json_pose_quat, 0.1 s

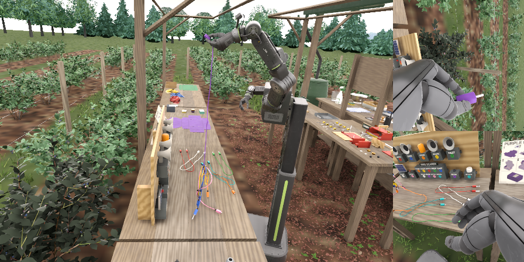R 268 -377 1180, -36 66 -66, 93 33 -17, 21, tips 12 23 105, 18 56 105, 3 57 105, -10 57 102, -23 58 92. L 402 555 1728, 92 -38 11, -33 -56 76, 2, tips 14 -29 104, 14 -48 105, 5 -38 52, -8 -37 47, -18 -35 43. Base. Camera 108 1770 1739, 24 -90 -35, -96 -28 5
{"right": {"position": [0.268, -0.377, 1.180], "rotation": [0.378, -0.553, -0.723, -0.171], "gripper": 0.021, "thumb": [0.012, 0.023, 0.105], "index": [0.018, 0.056, 0.105], "middle": [0.003, 0.057, 0.105], "ring": [-0.010, 0.057, 0.102], "little": [-0.023, 0.058, 0.092]}, "left": {"position": [0.402, 0.555, 1.728], "rotation": [0.440, 0.648, 0.154, 0.603], "gripper": 0.002, "thumb": [0.014, -0.029, 0.104], "index": [0.014, -0.048, 0.105], "middle": [0.005, -0.038, 0.052], "ring": [-0.008, -0.037, 0.047], "little": [-0.018, -0.035, 0.043]}, "base": [0.000, 0.000, 0.000]}

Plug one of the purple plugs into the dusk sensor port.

{"right": {"thumb": [0.012, 0.022, 0.105]}, "left": {"position": [0.402, 0.556, 1.728], "rotation": [0.440, 0.648, 0.154, 0.602], "gripper": 0.000, "thumb": [0.018, -0.049, 0.096], "index": [0.018, -0.026, 0.095], "ring": [-0.008, -0.036, 0.047]}}
